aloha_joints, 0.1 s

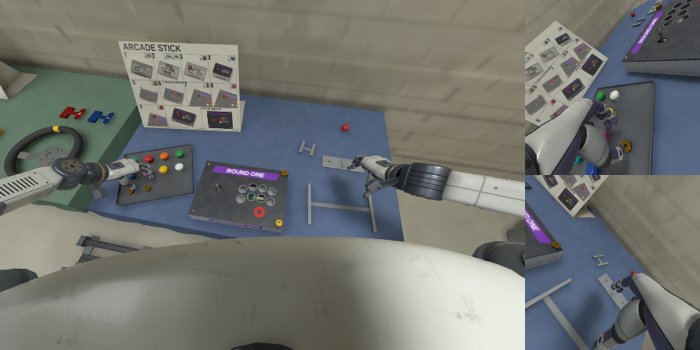R joints 55 89 -96 131 21 -39 68, 380 -336 163, 0 1 -100, 99 14 0, 95, tips 15 -9 124, 23 101 126, 6 102 126, -10 40 66, -21 39 60. L joints 48 76 -88 85 128 -25 -68, 459 439 73, 0 -1 -100, -75 66 0, 38, tips 15 -20 124, 24 -73 125, 6 -73 125, -10 -41 65, -22 -39 59. Torso joints 776. Base. Head -3 62. Camera 114 -3 729, 47 -2 -88, -5 -100 0
[0.837, 1.331, -1.528, 1.488, 2.242, -0.435, -1.189, 0.40, 0.015, -0.020, 0.124, 0.024, -0.073, 0.125, 0.006, -0.073, 0.125, -0.010, -0.041, 0.065, -0.022, -0.039, 0.059, 0.960, 1.561, -1.667, 2.291, 0.365, -0.673, 1.194, 0.99, 0.015, -0.009, 0.124, 0.023, 0.101, 0.126, 0.006, 0.102, 0.126, -0.010, 0.040, 0.066, -0.021, 0.039, 0.060, 0.776, 0.000, 0.000, 0.000, -0.050, 1.081]

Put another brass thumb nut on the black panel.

[0.777, 1.292, -1.494, 1.422, 2.310, -0.431, -1.285, 0.40, 0.015, -0.020, 0.124, 0.024, -0.073, 0.125, 0.006, -0.073, 0.125, -0.010, -0.041, 0.065, -0.021, -0.039, 0.059, 0.960, 1.562, -1.668, 2.291, 0.364, -0.671, 1.194, 0.99, 0.015, -0.008, 0.125, 0.023, 0.102, 0.126, 0.006, 0.102, 0.126, -0.010, 0.040, 0.066, -0.021, 0.039, 0.060, 0.776, 0.000, 0.000, 0.000, -0.051, 1.080]
